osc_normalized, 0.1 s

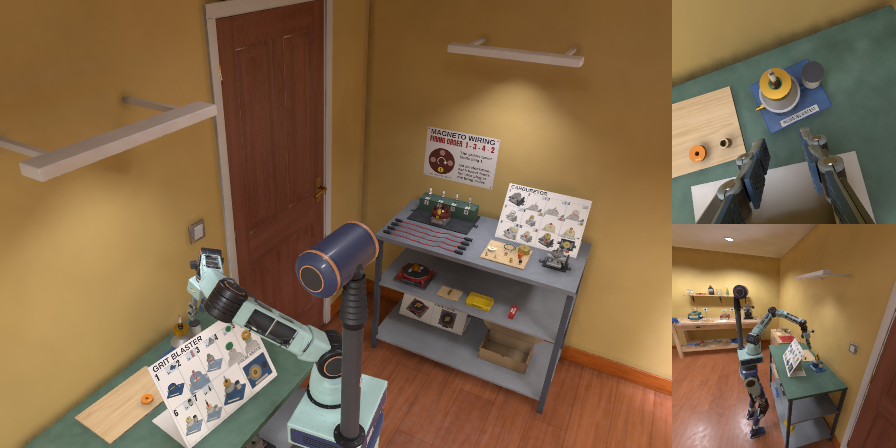R 599 -139 1093, 35 -9 -93, -24 -97 0, 36. Base. Camera -415 1130 2307, 32 -82 -48, -93 -37 1

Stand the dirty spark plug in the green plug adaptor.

done
